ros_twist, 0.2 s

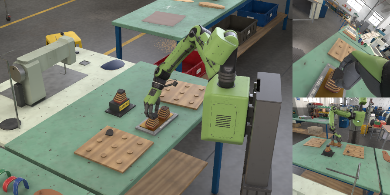R 423 -362 82, 1 3 -100, 38 92 3, 28, tips 16 24 124, 23 68 125, 5 65 124, -10 43 56. Base. Camera -7 1520 1283, 21 -84 -49, -97 -24 -1

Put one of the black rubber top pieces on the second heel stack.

twist: {linear: {x: 0.002, y: -0.008, z: -0.001}, angular: {x: 0.00, y: 0.00, z: 0.00}}
gripper: {position: 0.013}
thumb: {thumb_x: 0.000, thumb_y: 0.000, thumb_z: 0.000}
index: {index_x: 0.000, index_y: 0.000, index_z: 0.000}
middle: {middle_x: 0.000, middle_y: 0.000, middle_z: 0.000}
ring: {ring_x: 0.000, ring_y: 0.000, ring_z: 0.000}
cmd_vel: {linear: {x: 0.000, y: 0.000}, angular: {z: 0.00}}
